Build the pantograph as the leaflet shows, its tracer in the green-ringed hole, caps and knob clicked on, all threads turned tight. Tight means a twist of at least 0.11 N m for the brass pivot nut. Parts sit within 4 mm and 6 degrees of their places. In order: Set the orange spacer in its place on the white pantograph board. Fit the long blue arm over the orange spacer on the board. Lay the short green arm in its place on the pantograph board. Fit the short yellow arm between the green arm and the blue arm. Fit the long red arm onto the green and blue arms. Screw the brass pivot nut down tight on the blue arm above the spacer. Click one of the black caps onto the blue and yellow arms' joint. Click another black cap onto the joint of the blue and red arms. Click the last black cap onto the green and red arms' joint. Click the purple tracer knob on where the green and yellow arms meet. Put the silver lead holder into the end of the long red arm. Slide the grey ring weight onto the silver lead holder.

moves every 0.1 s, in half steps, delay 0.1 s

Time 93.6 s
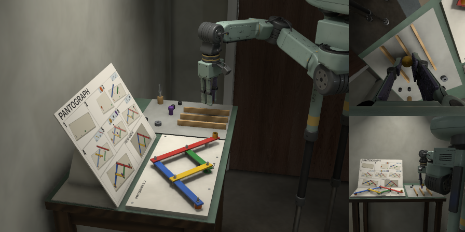C525 R529650612502600502434503425024e594601671

R485498386498462501500
R485498386498462501500
R486498390498464501500
R486498388498464501500
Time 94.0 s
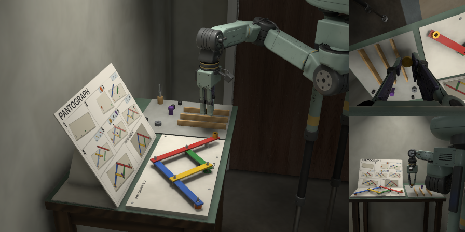C525 R527650591501600502454502412024e582600663

R485498386498464501500
R483498387498462501500
R486496388498462501500
R486496388498464501500
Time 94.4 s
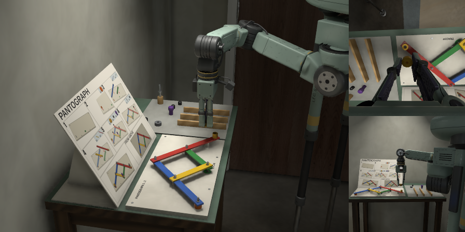C525 R524650568501600502479502402024e566600649

R486498390498464501500
R485498390498464501500
R485498390498464501500
R486498390498464501500
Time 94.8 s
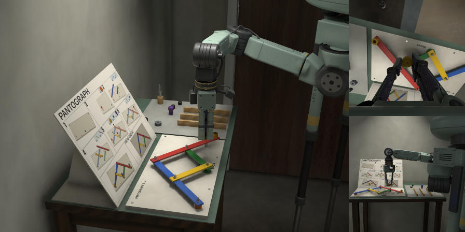C525 R521649544501600502505502400024e553600630

R486498390499464503500
R486498388499464503500
R484496389498464501500
R484496389496464501500
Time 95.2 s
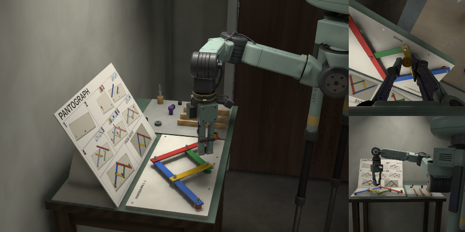C525 R518649521500600502530502405024e546600608

R485498386496462501500
R485500386498462501500
R485502392498464501500
R486514401498468501500
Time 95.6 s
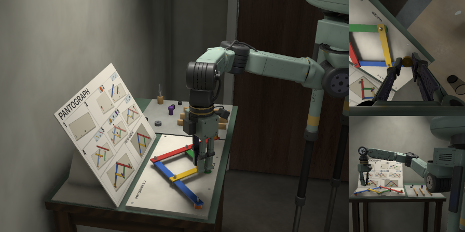C525 R515648498501600501555500416024e544602585

R488532421499474503500
R491542452499484503500
R496542478
R497526497
